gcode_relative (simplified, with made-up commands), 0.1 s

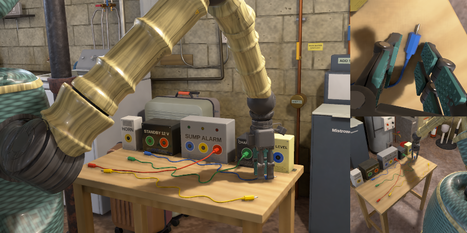R 763 -311 29, 2 -2 -100, -67 -75 0, 30. Camera -329 -994 507, 70 68 -22, 69 -72 -5

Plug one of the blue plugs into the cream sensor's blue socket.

G91 G1 X-0.6 Y-0.7 Z-3.4
